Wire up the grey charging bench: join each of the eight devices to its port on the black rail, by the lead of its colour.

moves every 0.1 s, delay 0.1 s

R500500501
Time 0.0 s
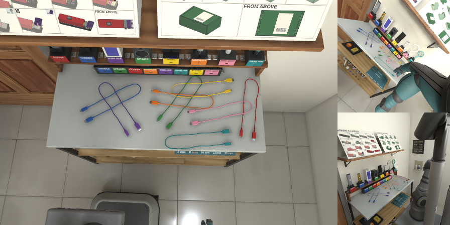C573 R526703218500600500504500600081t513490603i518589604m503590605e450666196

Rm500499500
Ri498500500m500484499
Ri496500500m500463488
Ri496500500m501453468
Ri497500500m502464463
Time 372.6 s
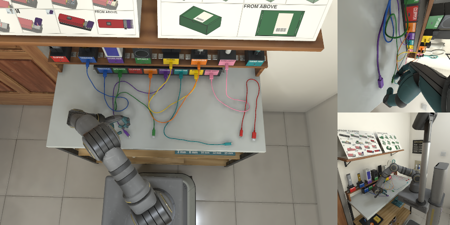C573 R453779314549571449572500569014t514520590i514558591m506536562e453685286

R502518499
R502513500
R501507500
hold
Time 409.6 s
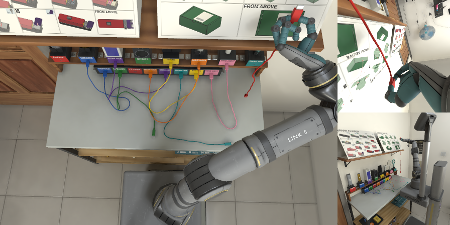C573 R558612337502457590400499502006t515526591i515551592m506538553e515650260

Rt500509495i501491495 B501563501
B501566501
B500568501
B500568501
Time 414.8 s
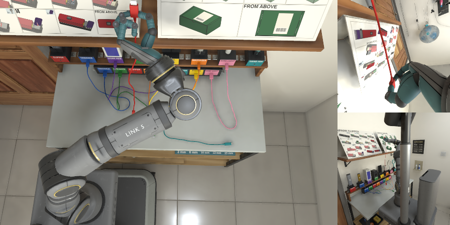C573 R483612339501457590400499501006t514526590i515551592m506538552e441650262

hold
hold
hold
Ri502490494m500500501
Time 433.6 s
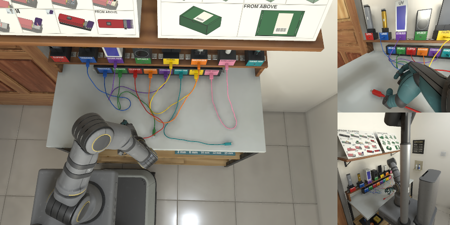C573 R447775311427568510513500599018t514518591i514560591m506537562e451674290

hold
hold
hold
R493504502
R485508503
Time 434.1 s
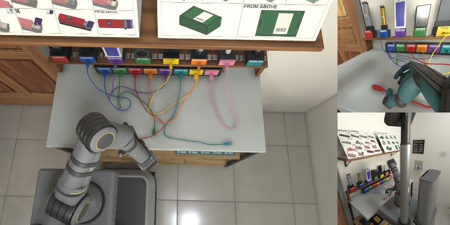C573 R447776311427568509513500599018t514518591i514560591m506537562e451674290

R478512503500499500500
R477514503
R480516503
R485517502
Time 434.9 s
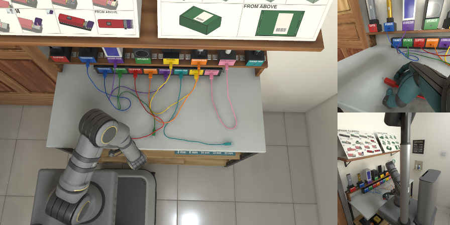C573 R436786312427568509512500599017t515518590i514560591m506537562e451681295

Ri499501501
Rt498500500m499500500
hold
hold
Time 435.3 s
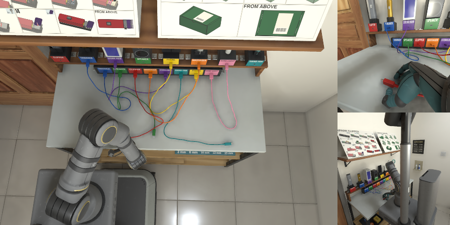C573 R436786312428569509512500599017t515518590i514560591m505537562e451681295

hold
Rt498500501
Ri498501502
Rt497501500i498502502
R499503499t499504500i500497501
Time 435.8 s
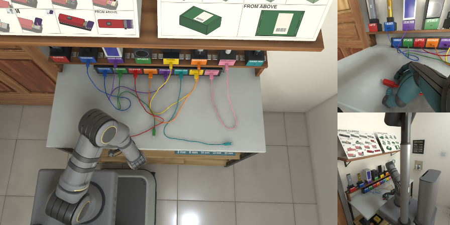C573 R436786312428569509512500599017t514518591i514560591m505537562e451681295

R498503498499503500500t500505500i501496501
R497503498499505500500
R497503498i500496500
Rt499502500i499496500
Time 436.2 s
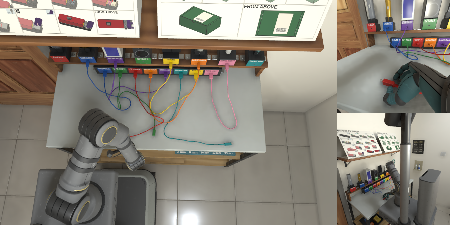C573 R435786312428569512516500599011t515523590i515556591m505537562e451681295

Ri499496500
Rt499502501i500496501
Rt499503500i500496501
Ri500496501
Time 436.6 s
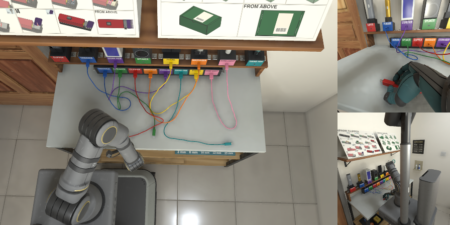C573 R435786312428569512516500599007t515525590i515553591m505537562e451681295

Rt499503500i500496501
R499501501t499499500i500496501
R501498501500497500500t499498500i500496501
R502494502500495500500i500495500
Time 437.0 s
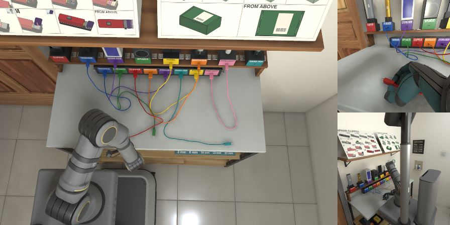C573 R435786312428569511515501599005t515525590i515548592m505537562e451681295

R503490502i501495500
R502489501i501495499
R501489500i501495499
R500490500t500502500i500499499
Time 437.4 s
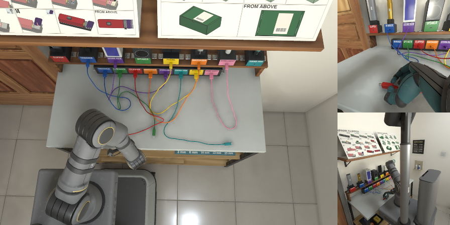C573 R436782312428569508512500599004t514524590i516544592m505537562e449677293

R500493500500500501500t501508497i501494496m501500499
Rt501514494i502490492m501500497
Rt502515492i503487490
Rm500500497
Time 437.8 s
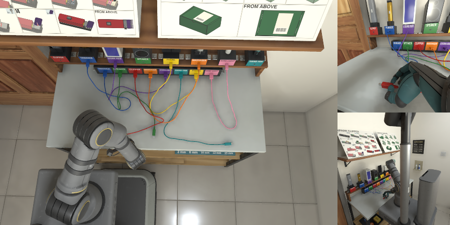C573 R436780312427568508512501599002t514526590i516544592m506537560e449676293

Rt502516492i503485489m500500497
R504491506
R510479513m500500497
R517468524501502500500
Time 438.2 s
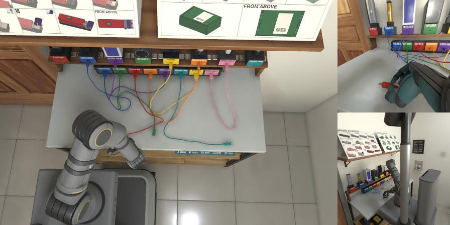C573 R437777314427568508512501599002t514526591i516544592m506537557e448673291

R522463535502506501500
R524461543503510502500m500500498
R524461547504512503500
R516459547505515503500
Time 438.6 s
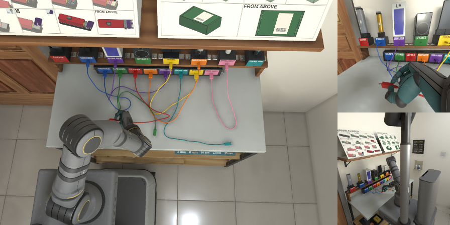C573 R446763329427566518523498597002t514526591i516544592m506537554e444664285

R506455546506517503500m500501498
R493453544507519503500
R482454542507519502500
R470458539506519502500
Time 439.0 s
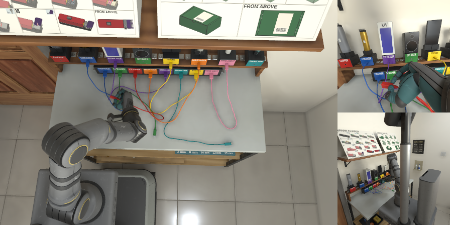C573 R445745347432561540545491589002t514526591i516544592m506538552e436655276

R459463537505518501500
R451469533504517500500
R445475530503517500500
R441479525503516500500
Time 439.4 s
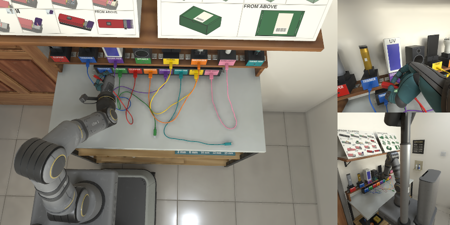C573 R427733361443558558564487576002t514526591i516544592m506538552e426649267

R438484520502516501500
R438489513501517501500
R439493507500519501500
R445498499498520501500
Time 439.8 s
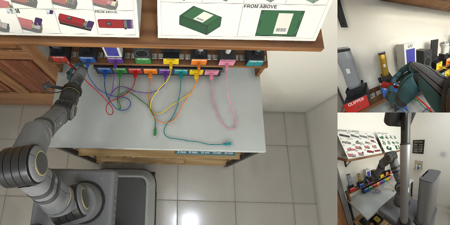C573 R404727367456556570578486561002t514526591i516544592m506538552e416649265

R455505490497522501500e469507504
R468511485495524501500
R482517484494524502500
R490525492493524503500
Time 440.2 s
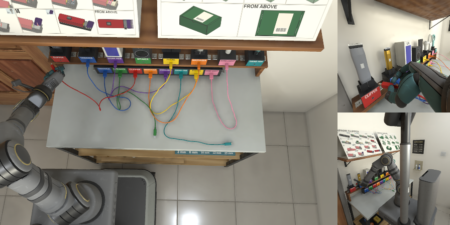C573 R390731362477560576593490536002t514526591i516544592m506538552e405653268

R493533505493524504500
R490540518493522505500
R489542526494520505500
R490539527495516505500
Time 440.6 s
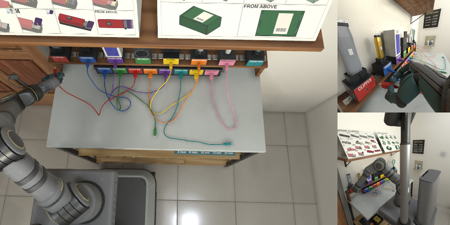C573 R387745367496566575600497508002t514526591i516544592m506538552e395664280

R492532524497511504500
R495521517498506502500
R498510509499502501500
hold
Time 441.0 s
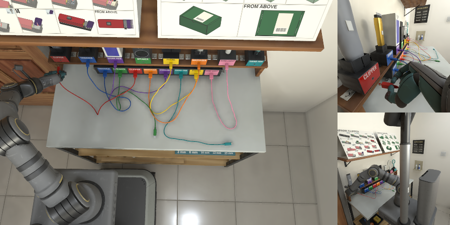C573 R384755374502569573600500497002t514526591i516544592m506538552e392676288

hold
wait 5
R502499500
hold
hold
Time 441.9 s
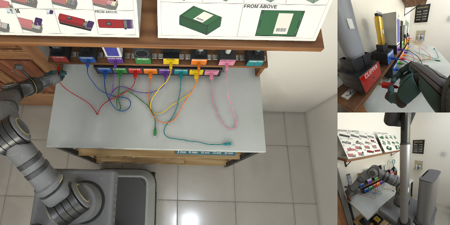C573 R384755374501569573600501498002t514526591i516544592m506538552e392675288

hold
R501497502502503499500
R502495504504507497500
R502495506504508496500
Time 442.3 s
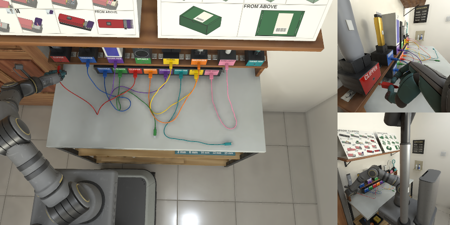C573 R385754375505567574600499494002t514526591i516544592m506538552e391677288

R502496506503507497500
R502497506502504498500
R502498506
R501500504
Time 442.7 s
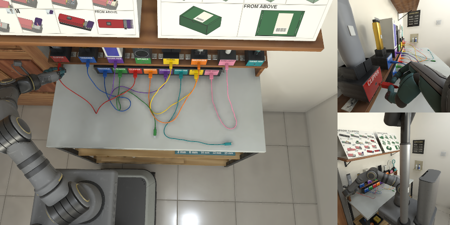C573 R385752377512564576599496488002t514526591i516544592m506538552e389681290

R501500503
hold
hold
hold
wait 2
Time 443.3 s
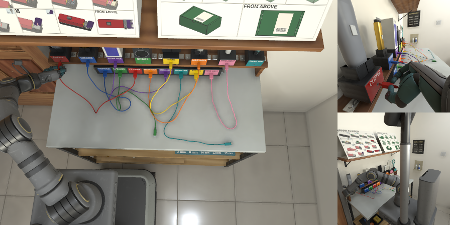C573 R385753378512564576599496488002t514526591i516544592m506538552e389681290

R500499500500501497500
R500499500500501495500
R500500500
R501500500500500498500
R501500501
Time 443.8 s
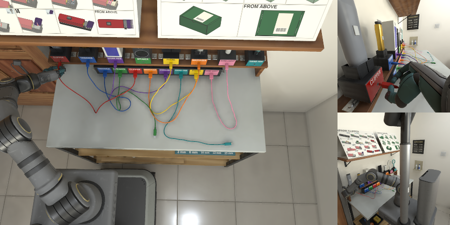C573 R385753378515564575599492487002t514526591i516544592m506538552e388683291

R501500502
R501499503
R501499503
R501500503
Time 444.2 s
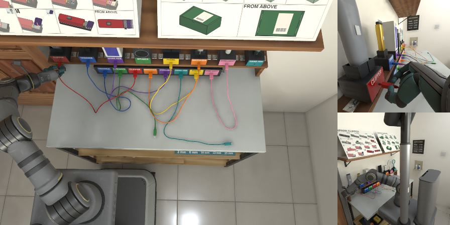C573 R385753379516564575599491487002t514526591i516544592m506538552e388684291

R501500503
hold
hold
hold
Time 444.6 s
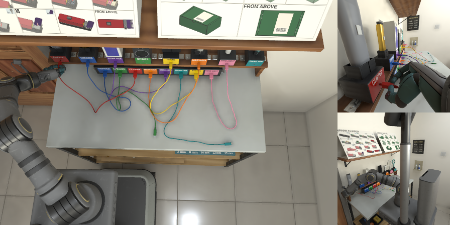C573 R385753379516564575599491487002t514526591i516544592m506538552e388684291

Rt503522486i505480483m500500501
Rt503524485i505478481
Rt504525484i506477480
R501500502500499501500
R503500503500496507500i506477479
R504500504500492512500t504525483
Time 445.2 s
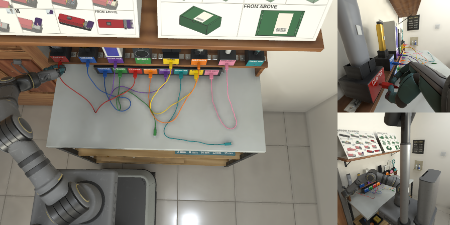C573 R385753379513564576599494489002t514527591i516544593m506538553e389683291

R504500504500493511500
R502500503500498504500
R497500504500508488500
R494500504499515476500
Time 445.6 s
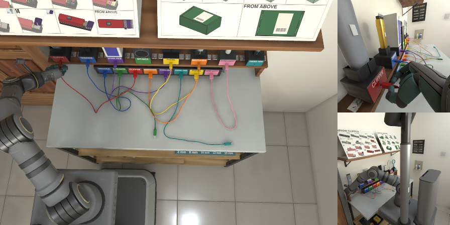C573 R386753380509564576600498491002t513527591i516544593m506538553e390681291

R494500503499514479500
R498501502500506492500
R505500503501493511500
R508501503501484523500e520447488
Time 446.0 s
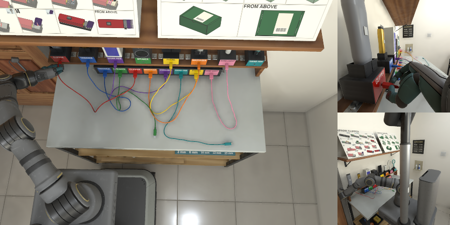C573 R385753380523563574597485482001t513527591i516545593m506538553e387690293

R507500502500486521500
R503501502500494509500
R498500503499507490500
R495499503499515477500
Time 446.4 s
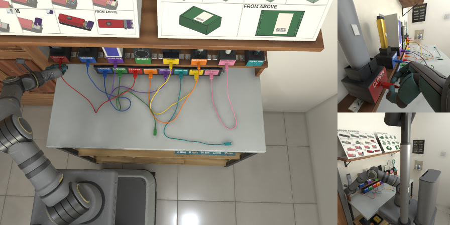C573 R386753380508564576600497491001t513527591i516545593m506538553e390681291

R495500503499514480500t505523484i506476477m500500499
R498501503500506492500
R504501504501493510500
R508501504501484523500
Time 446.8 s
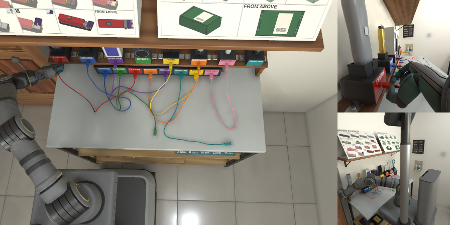C573 R385753381523562574597485482001t513527591i516545593m506538552e386690293

R507500503500486521500
R503500502500495509500
R498500503499507490500
R495500503499515477500
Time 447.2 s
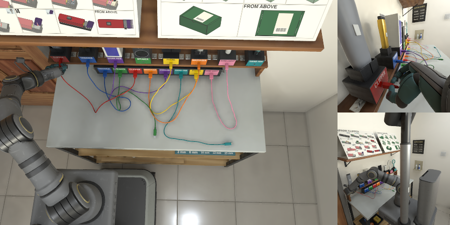C573 R385753381509564576600497491001t513527591i516545593m506538552e390682291

R495500503499514480500
R498501502500507491500
R502500503501497504500
R504500503501492510500
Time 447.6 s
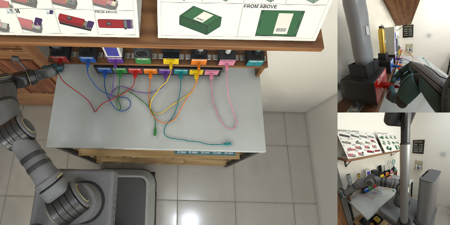C573 R385752381526562574596482480001t513527591i516545594m506538552e386693293

R504500502500493510500
hold
hold
hold
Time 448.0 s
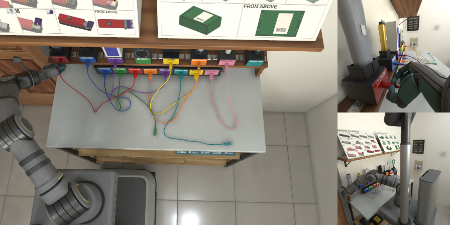C573 R385752381516564575599491486001t513527591i516545593m506538552e388686292

R501500500
R501499499
hold
hold
R501499499t506523484i506477476
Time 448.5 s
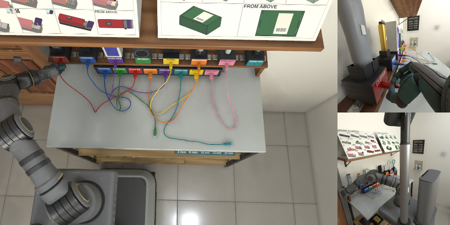C573 R385752381516564575599491486001t513527591i516544594m506538552e388686292

hold
Rt503513493i503486489
Rt499500500i500499500
Rt500499500i500501500
Rt500498500i500502500
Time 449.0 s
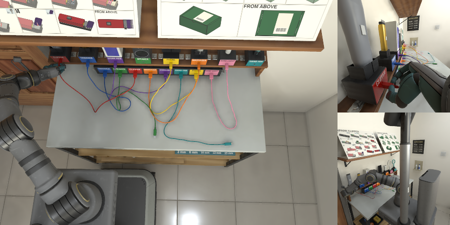C573 R385752381516564575599491486002t513527591i516545594m506538552e388686292

Rt500498500i500502500
Rt500497500i500503500
Rt500493500i499510499m500499504
Rt500492500i498512498m500498506
Rt501496499m500499507
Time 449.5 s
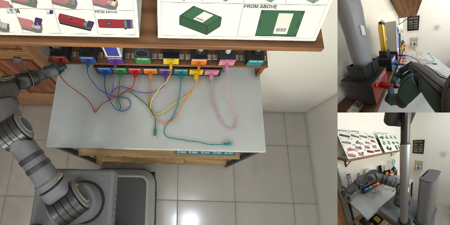C573 R385752381516564575599491486011t513521591i515552593m506537554e388686292

Rt501501500i499504499m500500505
Rt501503500m500500504
hold
R500495492
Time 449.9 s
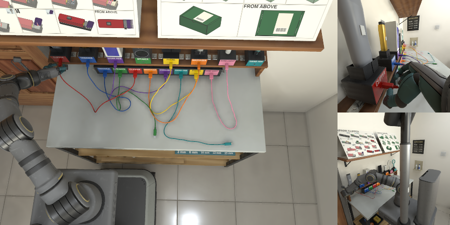C573 R385752381516564575599491486015t514520591i514559592m506536561e388686292

R499487480m500500501
R507481467495501497500
R524480459488503494500
R541485458482505491500e516465483
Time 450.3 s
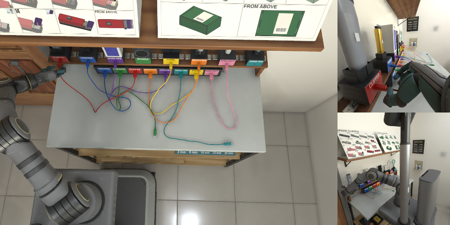C573 R386748372518566573598488486014t514521591i514559592m506536562e390675287

R553490461478506490500e519471487
R558495465474507490500
R560497468472507492500
R560498470471507494500
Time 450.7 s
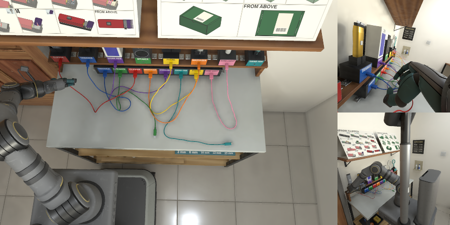C573 R406745357532581550595472485014t514521591i514559592m506536562e398665283

R559499471471507496500
R557500473471507498500
R556501474471506500500
R556502475471506502500
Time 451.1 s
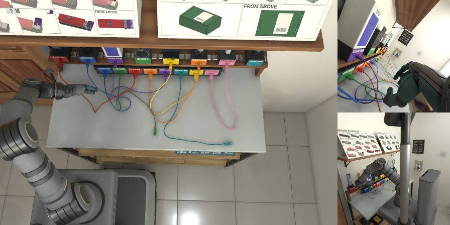C573 R428745345539591514592463490014t514521591i514559592m506536562e408661283

R557503475471506504500
R557506475472506507500
R558508474472505509500
R559513474473505511500
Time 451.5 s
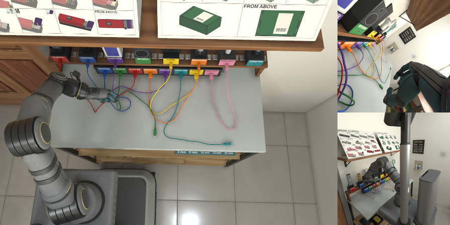C573 R449747335532592476594466497014t514521591i514559592m506536562e417661285

R559518473474505513500
R557527475476504514500e527517518
R552537476478504516500e528525523
R544544480481503515500
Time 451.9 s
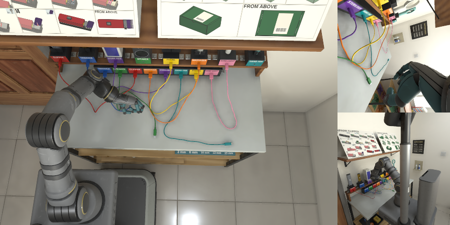C573 R471755324515582445598482500014t514521591i514559592m506536562e428667292

R536547484485503514500
R526542488490502511500
R518533492495501506500
R511521495
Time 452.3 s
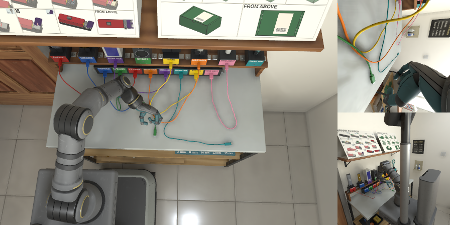C573 R483771317499571430600499498014t514521591i514559592m506536562e437680300

hold
R502502499
hold
hold
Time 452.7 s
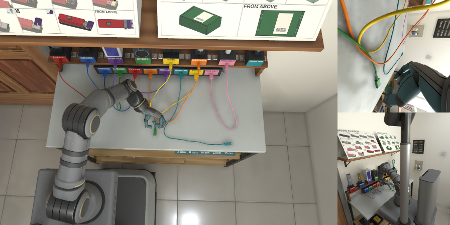C573 R485775316499571429600499498014t514521591i514559592m506536562e438681300

R500507498500500501500
R500515495
R500521494
R500522496
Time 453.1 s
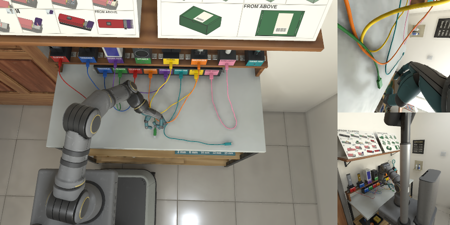C573 R485778315499571429600500498014t514521591i514559592m506536562e439684301

R499519498
R500514500
R500507500
hold
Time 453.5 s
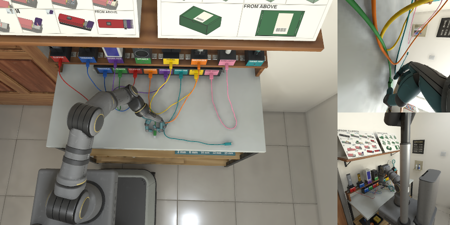C573 R485785315499571429600500498014t514521591i514559592m506536562e439688303

Rt501500500
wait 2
Rt501505500i501495500
hold
Ri501495500
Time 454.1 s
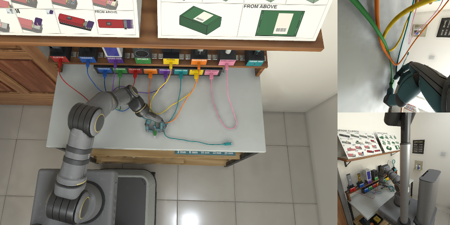C573 R485785315499571430600500498010t514523591i514556592m506536562e439688303

Ri501495500
Ri501495500
Rt501501500i501495500
Rt500502500i500495500
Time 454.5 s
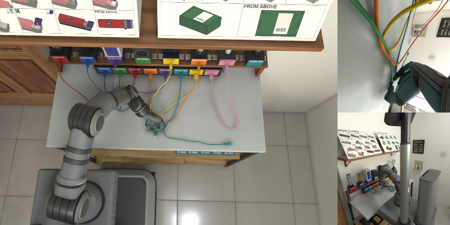C573 R485785315499571430600500498005t514526591i515551592m506536562e439688303

Rt500503500i500495500
Rt500499500i500499500
Rt501504497i501495497m500500499
Rt502510495i502490494m500500498
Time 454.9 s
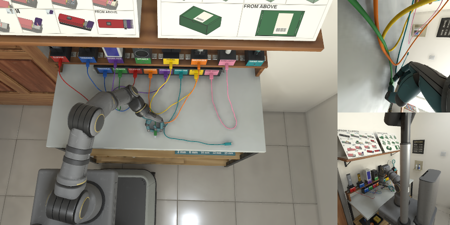C573 R485785315499571430600500498004t514526590i515549591m506536562e439688303

Rt502514492i503487491m500500497
Rt502513493i503487492
Rt502514493i503486492m500500497
hold
Rm500500497
hold
